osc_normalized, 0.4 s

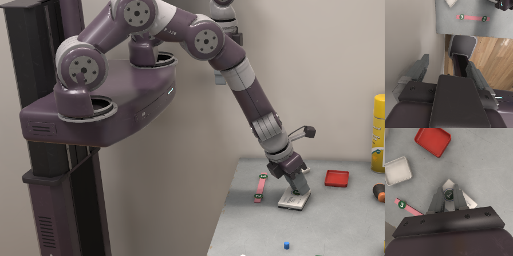R 470 116 833, 30 35 -89, 72 -69 -2, 24. L 245 250 1084, 0 0 -100, 0 -100 0, 94. Camera 718 -1291 1578, -33 87 -37, 94 33 -6

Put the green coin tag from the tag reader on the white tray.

[0.002, 0.008, 0.069, 0.006, -0.001, 0.000, 0.59, 0.003, 0.002, -0.001, 0.000, 0.000, 0.000, -1.00]
